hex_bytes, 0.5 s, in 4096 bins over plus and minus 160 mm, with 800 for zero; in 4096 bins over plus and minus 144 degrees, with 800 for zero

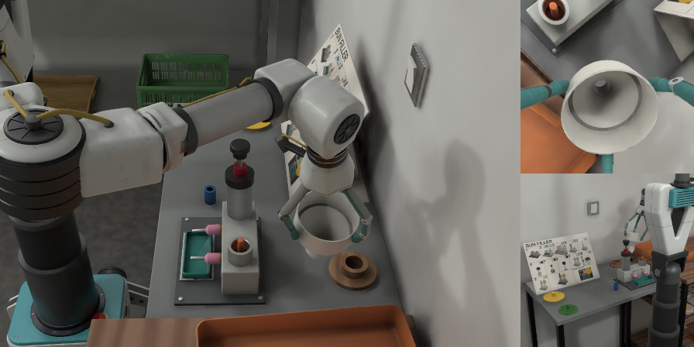R 137 719 732, 11 95 28, 90 -21 37, 105, tips 0 -58 199, 53 31 200, -49 29 199. Camera 897, 2 64 77, 100 -3 0

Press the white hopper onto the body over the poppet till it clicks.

BDE46863982D7B26E37C0800800800800800800800800800
